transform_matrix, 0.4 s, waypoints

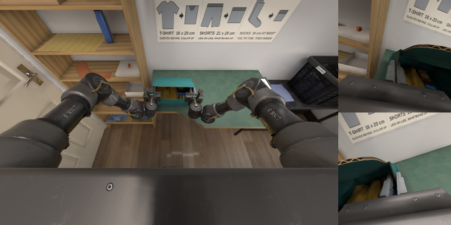R 683 -162 136, 98 -7 -16, -8 -99 -7, 12. L 694 106 136, 99 -2 -15, -1 -100 6, 2. Base. Head 0 57. Camera 120 0 711, 54 0 -84, 0 -100 0
right matrix: 0.156 -0.080 0.985 0.683 -0.077 -0.995 -0.069 -0.162 0.985 -0.066 -0.161 0.136; gripper: 0.012
left matrix: 0.155 -0.007 0.988 0.694 0.057 -0.998 -0.016 0.106 0.986 0.058 -0.155 0.136; gripper: 0.002
base: 0.000 0.000 0.000
head: 0.000 1.002

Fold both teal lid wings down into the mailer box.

right matrix: 0.156 -0.080 0.985 0.664 -0.078 -0.995 -0.068 -0.160 0.985 -0.066 -0.161 0.139
left matrix: 0.158 -0.012 0.987 0.695 0.058 -0.998 -0.021 0.105 0.986 0.061 -0.157 0.136; gripper: 0.000
